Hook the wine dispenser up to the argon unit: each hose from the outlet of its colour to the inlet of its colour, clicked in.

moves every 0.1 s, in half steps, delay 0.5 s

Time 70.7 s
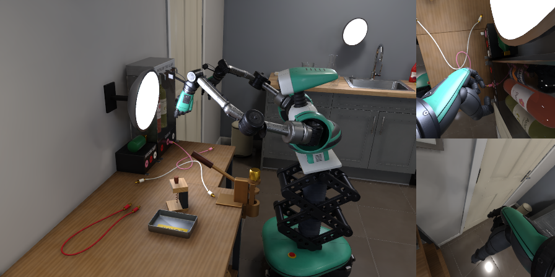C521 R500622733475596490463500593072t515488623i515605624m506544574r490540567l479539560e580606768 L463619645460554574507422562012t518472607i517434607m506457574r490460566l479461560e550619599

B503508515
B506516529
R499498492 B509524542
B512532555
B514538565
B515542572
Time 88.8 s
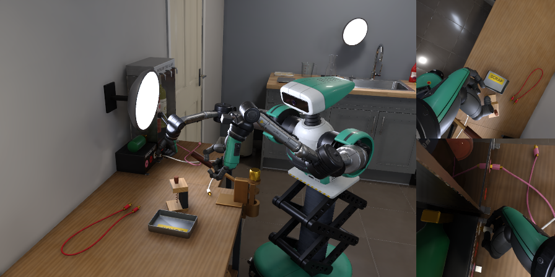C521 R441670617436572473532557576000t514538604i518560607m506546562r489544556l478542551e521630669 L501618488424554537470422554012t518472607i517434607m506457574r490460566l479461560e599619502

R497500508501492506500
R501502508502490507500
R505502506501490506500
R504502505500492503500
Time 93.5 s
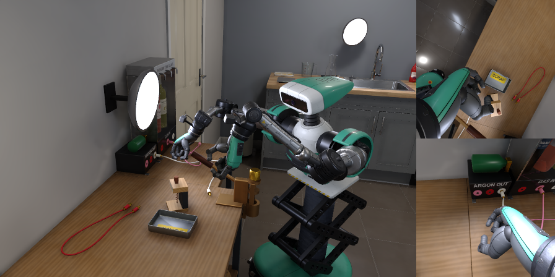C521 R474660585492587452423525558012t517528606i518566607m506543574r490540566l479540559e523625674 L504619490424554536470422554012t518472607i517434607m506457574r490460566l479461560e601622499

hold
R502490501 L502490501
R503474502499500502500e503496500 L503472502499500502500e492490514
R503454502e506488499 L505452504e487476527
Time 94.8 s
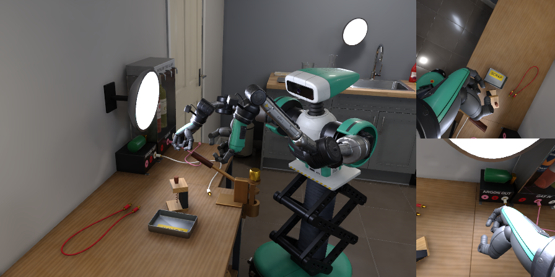C521 R476646583496588453418524552012t517528606i518566607m506543574r490540566l479540559e525618671 L505604491424554537471422555012t518472607i517434607m506457574r490460566l479461560e598610508

Re502498497 Le495496516
hold
hold
hold
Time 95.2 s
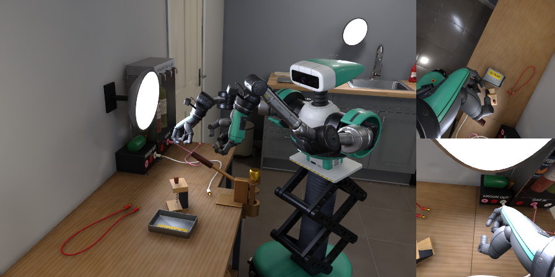C521 R476638583496588453418524552012t517528606i518566607m506543574r490540566l479540559e527611670 L505597491424554537471422555012t518472607i517434607m506457574r490460566l479461560e598601513

R509504494500494503500
R518516483502484504500
R531536469504470508500
R544550456506460512500
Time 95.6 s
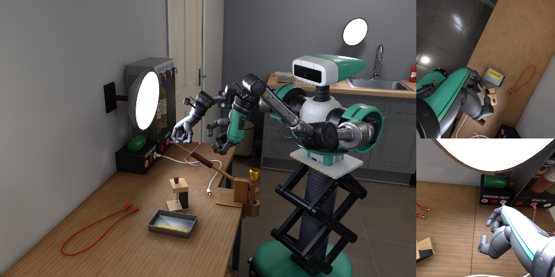C521 R475639582497589454418524552012t517528606i518566607m506543574r490540566l479540559e527611670 L504599491425554537470421554012t518472607i517434607m506457574r490460566l479461560e597601515

R553560450507452513500
R558562447509448514500
R560562445508446516500
R558564444506448515500
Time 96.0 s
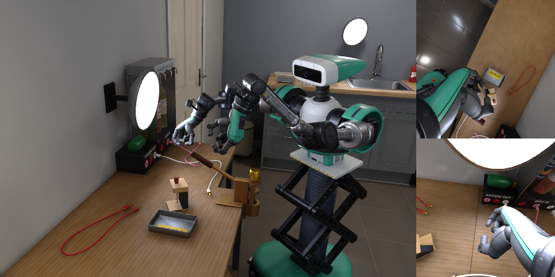C521 R479643579499589455412521543012t517528606i518566607m506543574r490540566l479540559e527613670 L504598491424554537470422554012t518472607i517434607m506457574r490460566l479461560e597601515

R556562447507450513500
R550556450506454512500
R539542462504464511500
R527526475502476507500
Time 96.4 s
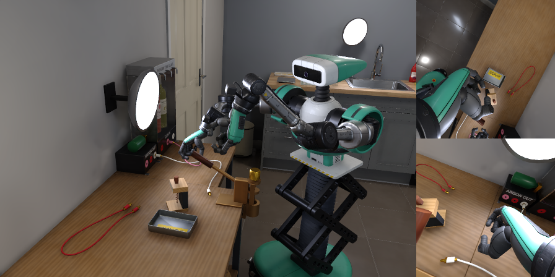C521 R490656569504592461401509511012t517528606i518566607m506543574r490540566l479540559e527617669 L504598491424554537470422554012t518472607i517434607m506457574r490460566l479461560e597601515

R513512490500488503500
R505504496
R500500500500500500500
R500498500
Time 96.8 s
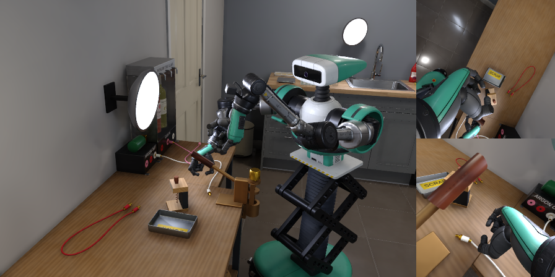C521 R500667559508594467402501479012t517528606i518566607m506543574r490540566l479540559e527622666 L504598491424554537470422554012t518472607i517434607m506457574r490460566l479461560e597601515

hold
hold
hold
R506510492500502500500
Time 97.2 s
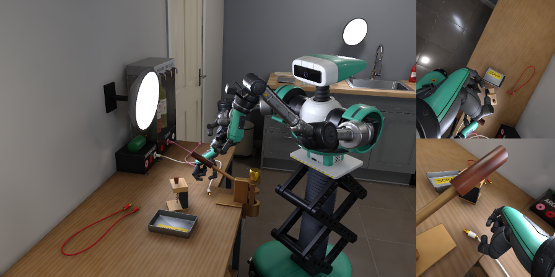C521 R502669558508594468403500474012t517528606i518566607m506543574r490540566l479540559e527622666 L504598491424554537470422554012t518472607i517434607m506457574r490460566l479461560e597601515

R511524483
R515538474500504500500
R513544473
R510542480
R504532488
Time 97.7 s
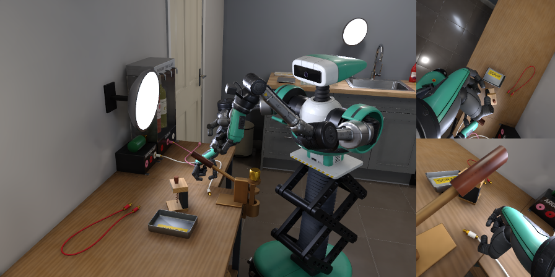C521 R502670557508595468403500474012t517528606i518566607m506543574r490540566l479540559e527623665 L504598491424554537470422554012t518472607i517434607m506457574r490460566l479461560e597601515

R501520496
R501512498
hold
hold
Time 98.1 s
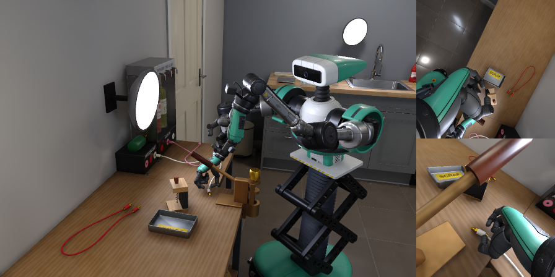C521 R505678552508595468403500476012t517528606i518566607m506543574r490540566l479540559e527627659 L504598491424554537470422554012t518472607i517434607m506457574r490460566l479461560e597601515

R500504500
hold
Rt501502501i500498500
Rt500504501i500496501
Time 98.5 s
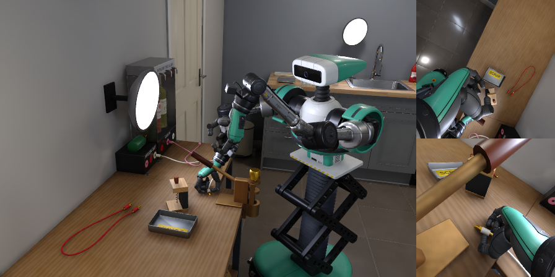C521 R505681551507594468403500476012t517528605i518566607m506543574r490540566l479540559e527628659 L504598491424554537470421554012t518472607i517434607m506457574r490460566l479461560e597601515

Ri500496501
Ri500495500
Rt500502500i501495500
Rt500502500i501495500
Rt500503500i501495500
Rt500504498i500495497
Rt502515492i503486491m500500497r500501498l500500498
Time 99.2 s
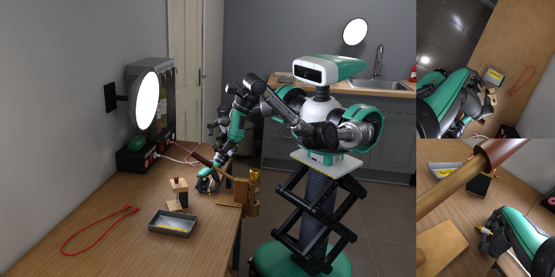C521 R505680551507594468403500476007t518531606i518563608m506543574r490540566l479540559e527628658 L504598491424554537470421554012t518472607i517434607m506457574r490460566l479461560e597601515

Rt503525483i505478482r500500497
Rt504527482i506476481m500500497r500500497l501500497
R502496501t504527482i506475481m500500497r500500497
R500488503m500500497r500500497l501501498
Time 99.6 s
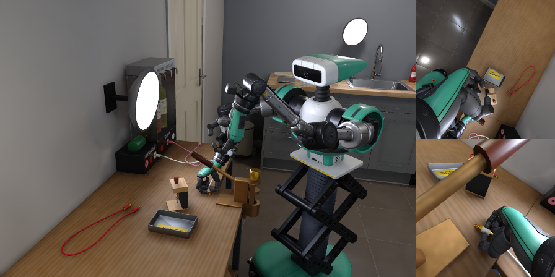C521 R505680551507594468403499476003t518532606i519558608m506543574r490540566l479540559e527628658 L504598491424554537470422554012t518472607i517434607m506457574r490460566l479461560e597601515

R498472503500504500500t504525484i506475482m500500497r500500497l500500498
R491460508500508500500t503521487i505478485m500500497r500500497l500500498
R478456526500520500500t502517490i504481488m500500497r500501497l500500498
R460460545500532500500t501513493i503485491m500500497r500501497l500501498
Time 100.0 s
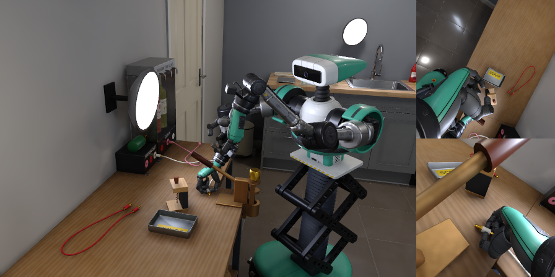C521 R505681551507595468403499476000t518535604i519557606m506544571r490540563l479540557e527628658 L504598491424554537470421554012t518472607i517434607m506457574r490460566l479461560e597601515

R445468562500544500500t501511494i503486492m500500497r500501497l500501498
R438474571501552498500t501512494l500501498
R436476577501556498500t502515491i503484490m500501498r500501499
R439476579500556500500t502518489i504481488r500502499l500501499e499482517
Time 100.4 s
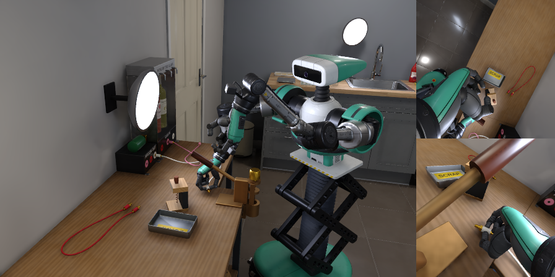C521 R504675553506595468402500480000t518536605i519557607m507544567r490540559l479540554e527625660 L504598491424554537470421554012t518472607i517434607m506457574r490460566l479461560e597601515

R446476584502556501500t503521487i505479485
R452474586502554501500t504524484i505477482
R456472590501554498500t504526482i506475480
R458472591500554500500t504527481i506474479
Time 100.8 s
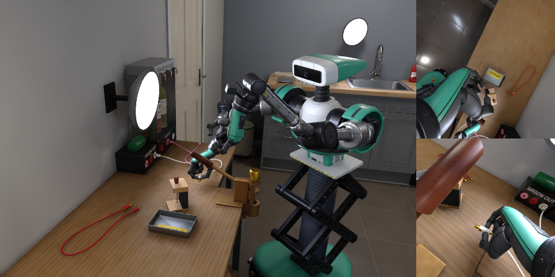C521 R492669565496595467401500512001t518535606i518557607m507544563r490541556l478541551e527623664 L504598491424554537470421554012t518472607i517434607m506457574r490460566l479461560e597601515

R461472591502554501500
R465476592503552500500
R474478593501546498500
R486482597500538500500t504525482i506475480
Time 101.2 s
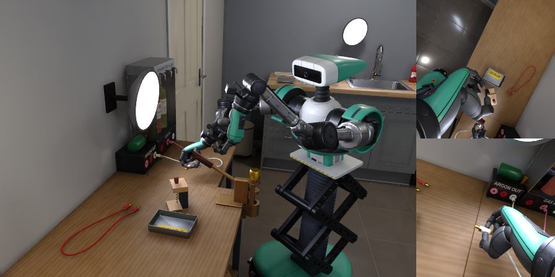C521 R481664583484594471413500549001t518535605i519557607m507545562r490543556l478542551e527620669 L504598491424554537470421554012t518472607i517434607m506457574r490460566l479461560e597601515

R501486601502532501500t504523485i505477483m500501500
R510490606503528500500t503519488i504480486m500501499r499501499l500500499
R515492605501526498500t502515491i503484489m500501498l500501499
R515494605500526500500t502512494i503487492m500500499
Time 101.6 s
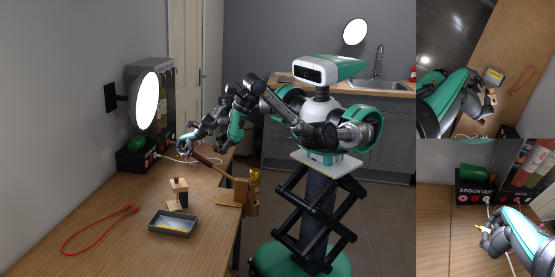C521 R472659602475595479437501577000t517536605i519557607m507545562r490543556l478542551e529618674 L504598491424554537470421554012t518472607i517434607m506457574r490460566l479461560e597601515

R514494604500526500500m500500501l501500500
R513492605500526500500t502512493l501499501
R513496605500528500500r500500501
R511504604500530500500
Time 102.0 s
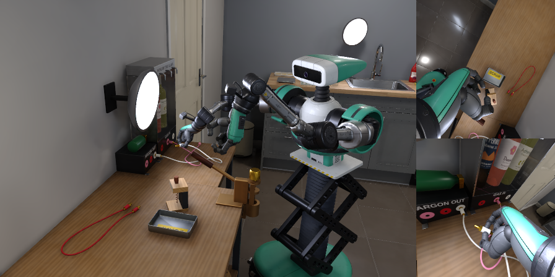C521 R472656623471595485455500589001t518535605i519557608m507546562r490543555l478542550e533617686 L504598491424554537470421554012t518472607i517434607m506457574r490460566l479461560e597601515

R505526605495536504500
R498550604491544506500
R494568604488550509500
R493572595488548509500t501514493i503485491 L500500500
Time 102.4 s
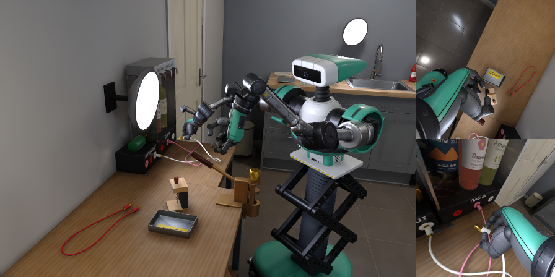C521 R475655644469594490473501596001t518535606i518557608m506546562r489544555l478542550e542614699 L504598491424554537470421554012t518472607i517434607m506457574r490460566l479461560e597601515

R495560576490538507500t502517490i504483488
R497540550491526506500t502520488i504480486
R499518524495514504500t503523486i505478484
Rt502519489i504481487r500500499
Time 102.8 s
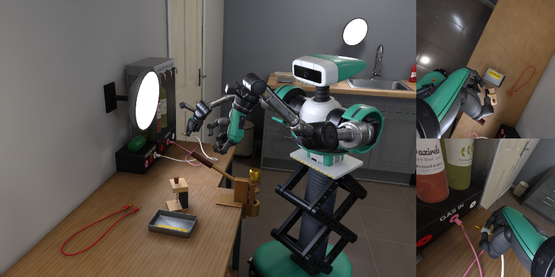C521 R475662666464593495500505600001t518535605i518557608m506546562r490544556l478542551e549613707 L504598491424554537470421554012t518472607i517434607m506457574r490460566l479461560e597601515

Rt502515492i503485490m500500499l500500499
Rt502512494i503487492
hold
Rm500500501l500500501
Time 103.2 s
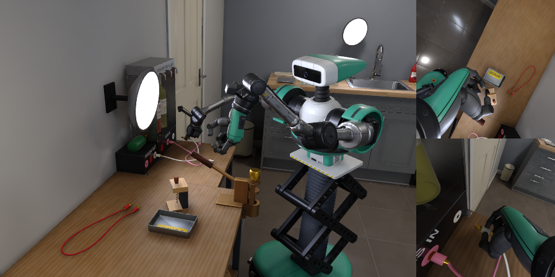C521 R474673680459591498524513596001t518535605i519557608m506546562r490544556l478542551e552613709 L504598491424554537470422554012t518472607i517434607m506457574r490460566l479461560e597601515

hold
R494498501
R485498503500498500500
R471498505
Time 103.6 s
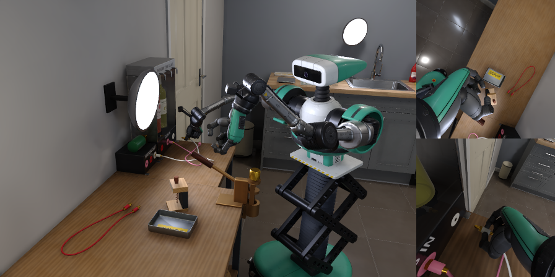C521 R474673680459591498525513596002t518534606i518557608m507546561r490543555l478542550e552613709 L504598491424554537470422554012t518472607i517434607m506457574r490460566l479461560e597601515

R460496507500498500500
R457496507502498501500
R462496506502498501500
R474498505t501515492i503486491m500499500r500500501l501500500
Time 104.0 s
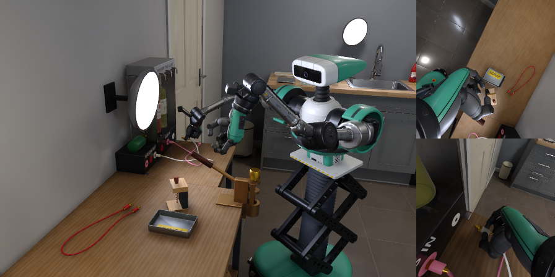C521 R472673680459591498524513596002t518534606i518557608m506546562r490543555l477542551e551614708 L504598491424554537470421554012t518472607i517434607m506457574r490460566l479461560e597601515

R481498505t501513493i503487492
R486498505
R490498503
hold
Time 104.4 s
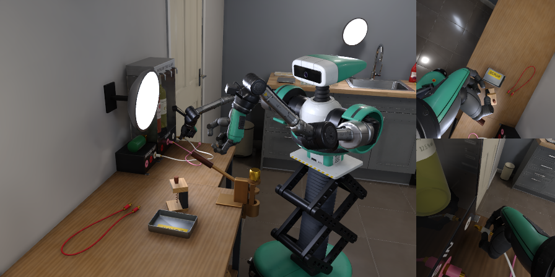C521 R464673682459591498523513597002t518534606i518557608m506546562r490543555l477542551e548615705 L504598491424554537470422554012t518472607i517434607m506457574r490460566l479461560e597601515

Rt502514493i503485491
R497502500t503517490i504483488
Rt503520488i504480486
Rt504523486i505478483
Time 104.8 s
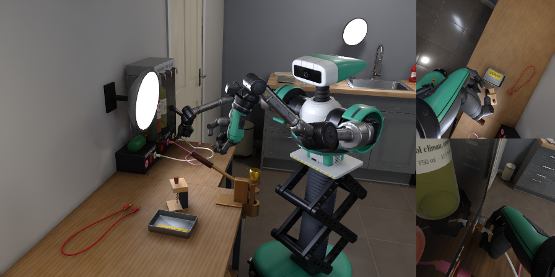C521 R461673683459591498523512597001t517535606i518557608m507545562r490543556l478542551e546616704 L504598491424554537470421554012t518472607i517434607m506457574r490460566l479461560e597601515

Rt504525484i506476481
R497500500500500503500t505527481i506474478
R497498500500500507500
R497496500502500511500
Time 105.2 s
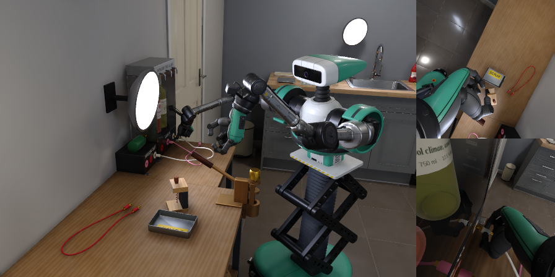C521 R461673683458591498523512597001t517535605i519557608m507545562r490543556l478542551e546616704 L505598491424554537470421554012t518472607i517434607m506457574r490460566l479461560e597601515

R496494502503502512500
R496492502503502515500
R496490502502502517500
R496490502503504515500
R492490501505504514500
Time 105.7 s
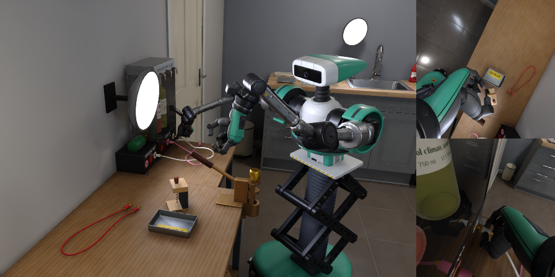C521 R461672683456590498522513597000t517536605i519557607m507545562r490543556l478542551e547616704 L504598491424554537470421554012t518472607i517434607m506457574r490460566l479461560e597601515

R487492500503506510500
R480492500501508506500
R476494499499510502500
R472494501499510502500
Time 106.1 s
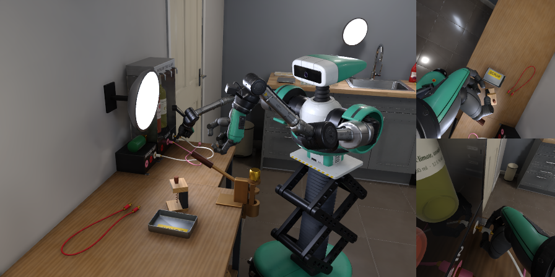C521 R461672683447585501522513597000t516536606i518557608m507545562r490543556l478542551e548615706 L504598491424554537470421554012t518472607i517434607m506457574r490460566l479461560e597601515

R469494501499510502500
R467496500500508503500e478500476
R473498499500506500500
hold
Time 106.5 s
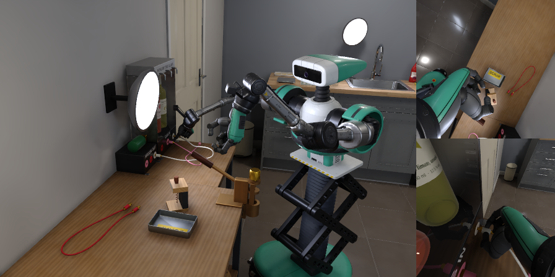C521 R459671683444583505527512596000t515536605i518558608m507545562r490543556l478542551e546616704 L505598491424554537470421554012t518472607i517434607m506457574r490460566l479461560e597601515

R477498500
hold
hold
R486498502499494502500
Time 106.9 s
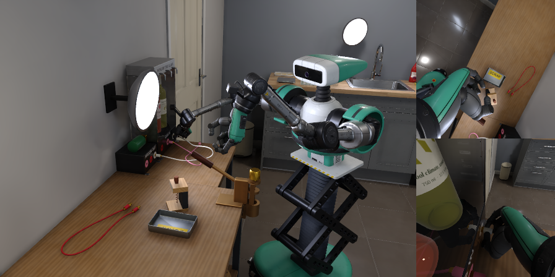C521 R457671683444583509533512594000t513538604i518560608m507545562r490543556l478542551e543617700 L505598491424554537471421554012t518472607i517434607m506457574r490460566l479461560e597601515

R495500504500488503500
R499500504500486503500
R504500505499488502500
R504498505500492500500
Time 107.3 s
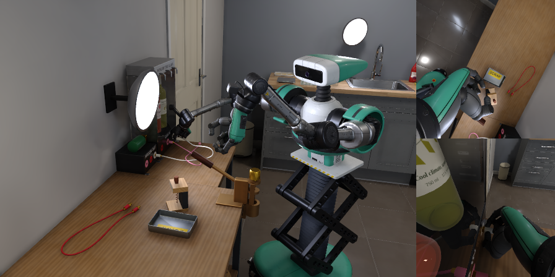C521 R456671683445583509534512593000t512538604i518560608m507545562r490543556l478542551e543617700 L505598491424554537471421554012t518472607i517434607m506457574r490460566l479461560e597601515

R502498504500496500500
R500498503
hold
Rt504520486i505477484
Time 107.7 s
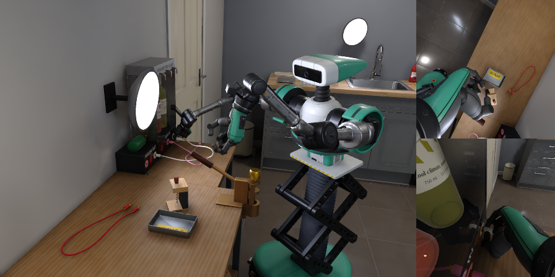C521 R457671683443582505526513596000t515538604i518560608m507545562r490543556l478542551e546616703 L504598490424554537470421554012t518472607i517434607m506457574r490460566l479461560e597601515

Rt501507496i501491496
Rt500499500i500501500
Ri500502500
Rt500499500i500502500
Rt500498500i500502500
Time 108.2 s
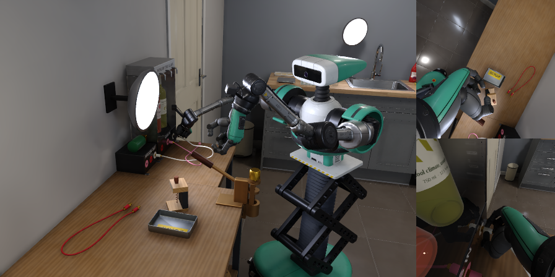C521 R457671683443582504524513596000t515537605i518559608m507545562r490543556l478542551e546616704 L504598490424554537470421554012t518472607i517434607m506457574r490460566l479461560e597601515

Rt500494500i499505499m500500502r500499501l500499501
Rt502492502m500499506r500500503l501497503
Rt502494501m500498507r500499504l501498505
Rt502498500i500501500m500499507r500499503l501499503
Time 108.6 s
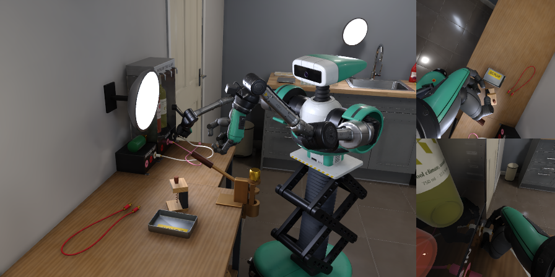C521 R457671683443582504524513596003t515535605i518561608m507545562r490543556l478542551e547615704 L504598491424554537470421554012t518472607i517434607m506457574r490460566l479461560e597601515

R501498498m500500506r500497504l500500502
R503490500r500498504l500500502
R507480500t500501500r500499505
R514462501m500500502r500500502l500500502 L502502497497502500500
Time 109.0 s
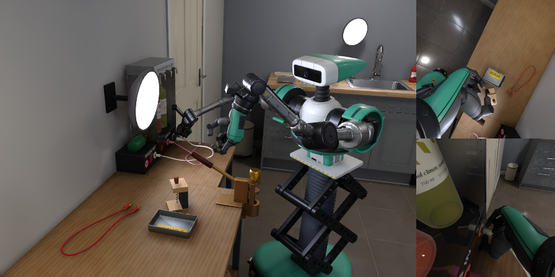C521 R457671684443582504525513596012t516527607i517566607m507543568r490543559l478540554e547615704 L504598491424554537470422554012t518472607i517434607m506457574r490460566l479461560e597601515

R520450500m500500501r500500502 L506506492496508499500e513504487
R520452497498496499500l501500502 L514520478491518498500e519510475
R520462493500494497500 L521530466484530498500e527514465
R520472490500492497500 L526544457478542496500e530522465
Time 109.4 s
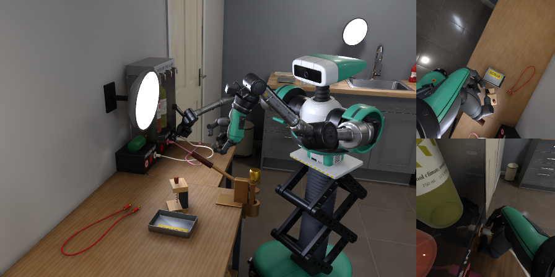C521 R458669684443582504524513596012t517527606i517566608m507543574r490540564l478540557e547615705 L504598491424554537470421554012t518472607i517434607m506457574r490460566l479461560e597601515

R520478487501492498500 L528548451475548496500e528522466
R520482487501492498500 L530552447472550497500
R518482489500492497500 L530550447472550497500
R518482489500492497500 L529550449472550497500
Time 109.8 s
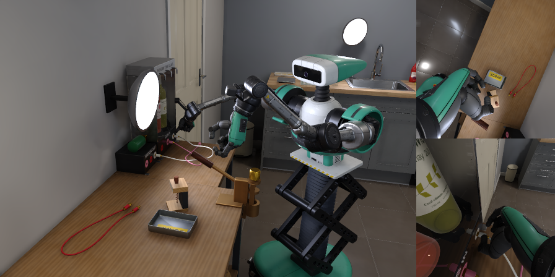C521 R462660683443582502522513597012t517528606i517566608m507543574r490540566l479539559e550613708 L507602487430557542476426563012t518472607i517434607m506457574r490460566l479461560e600603511

R518482489500492497500 L529550449474550498500
R521482489500492497500 L530552450472550497500
R521482489500492497500 L530552450474548495500
R520482487501490498500 L528550453474546495500
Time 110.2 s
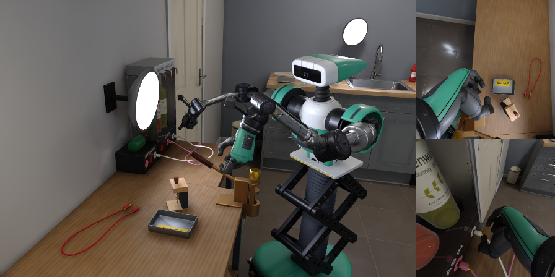C521 R466656681444583499517512598011t517528606i517566608m507543574r490540566l479539559e553611710 L513613477448568552500439579012t518472607i517434607m506457574r490460566l479461560e606607504

R516482489500492500500 L526544457475544496500
R512486491498494499500 L520536467481536498500
R509490494 L514522478487524500500
L507510490
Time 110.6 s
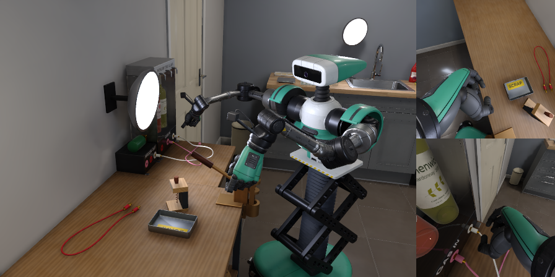C521 R470653678446584496512512599011t517528606i517566608m507543574r490540566l479539559e555610712 L520624467469579553528454584012t518472607i517434607m506457574r490460566l479461560e610611501

L502502497
L500500500498500499500
hold
L500498500500500500500
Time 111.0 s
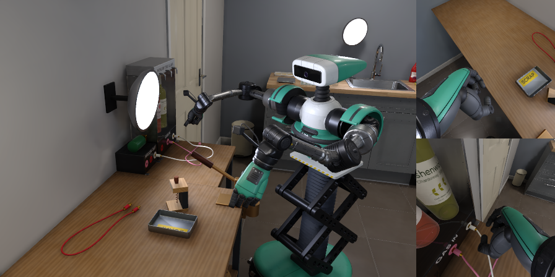C521 R473650676447584493507512599011t517528606i517566608m507543574r490540566l479539559e557610713 L525632459483586548548465580012t518472607i517434607m506457574r490460566l479461560e612612499

L500498500
hold
Le510490493
Le517482488
